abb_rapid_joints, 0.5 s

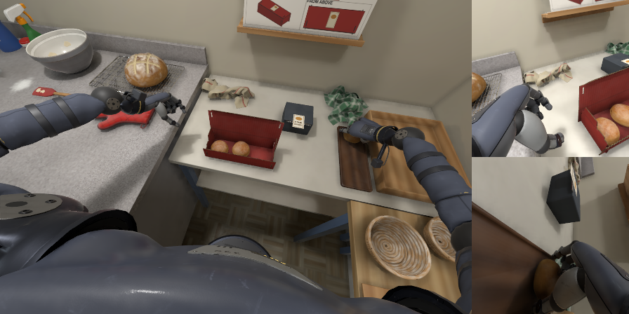R joints 42 43 -46 61 86 -36 -86, 682 -362 28, 51 -23 -83, 41 91 1, 60, tips 15 -4 125, 15 98 126, 6 44 74, -9 40 66, -22 39 60. L joints 34 80 -53 107 90 -25 23, 511 319 151, 6 -50 -86, -99 4 -9, 29, tips 15 -16 125, 15 -77 125, 6 -44 74, -10 -40 66, -21 -39 60. Torso joints 781. Base. Camera 116 16 636, 49 12 -86, 23 -97 0
T_ROB_R: MoveAbsJ [41.8,43.3,-46.2,61.2,86.0,-36.0,-85.9], vmax, fine, tool0;
T_ROB_R: g_MoveTo 59.8;
T_ROB_R: Set_thumb [15.2,-3.8,124.7];
T_ROB_R: Set_index [14.8,98.1,125.8];
T_ROB_R: Set_middle [6.1,43.9,74.4];
T_ROB_R: Set_ring [-9.5,39.8,66.0];
T_ROB_R: Set_little [-21.5,39.3,59.8];
T_ROB_L: MoveAbsJ [34.2,80.1,-53.3,107.2,90.0,-25.1,22.7], vmax, fine, tool0;
T_ROB_L: g_MoveTo 29.5;
T_ROB_L: Set_thumb [15.2,-16.0,124.6];
T_ROB_L: Set_index [15.4,-77.3,125.3];
T_ROB_L: Set_middle [6.1,-43.7,74.2];
T_ROB_L: Set_ring [-9.7,-40.0,66.0];
T_ROB_L: Set_little [-21.3,-39.0,59.5];
Set_torso [780.9];
Set_base [0.0,0.0,0.0];

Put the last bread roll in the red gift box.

T_ROB_R: g_MoveTo 42.1;
T_ROB_R: Set_thumb [15.2,8.3,124.6];
T_ROB_R: Set_index [14.8,86.1,125.7];
T_ROB_R: Set_middle [6.1,43.9,71.9];
T_ROB_R: Set_ring [-10.0,40.3,63.5];
T_ROB_R: Set_little [-21.5,39.3,57.8];
T_ROB_L: g_MoveTo 29.6;
T_ROB_L: Set_thumb [15.3,-15.9,124.6];
T_ROB_L: Set_index [15.4,-77.4,125.3];
T_ROB_L: Set_ring [-9.8,-39.5,66.0];
T_ROB_L: Set_little [-21.2,-39.1,60.0];
